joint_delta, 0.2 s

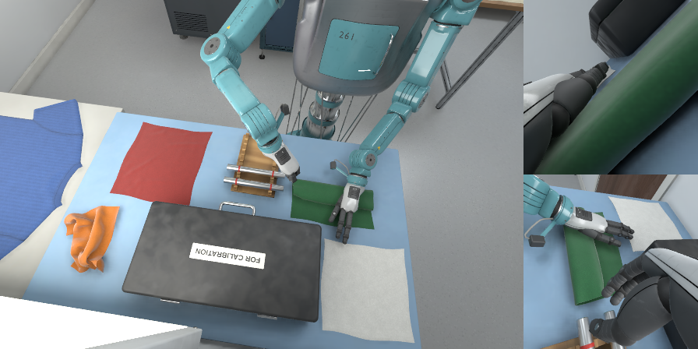R joints 56 37 -54 85 76 -75 -5, 492 -171 969, -33 2 -95, 67 71 -21, 31, tips 15 24 124, 21 70 125, 4 70 125. L joints 27 -1 -38 60 -39 -28 61, 585 40 810, 43 -6 -90, -89 13 -44, 30, tips 56 -104 75, 27 -144 96, 4 -153 102. Torso joints 391. Base. Camera 905 -213 1683, -46 -3 -89, -14 99 3

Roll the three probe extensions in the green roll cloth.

R500500500499500500500499t500501500i500500500m500500500 L500499501499495501503499t499499500i500501500m500500500 B500500500
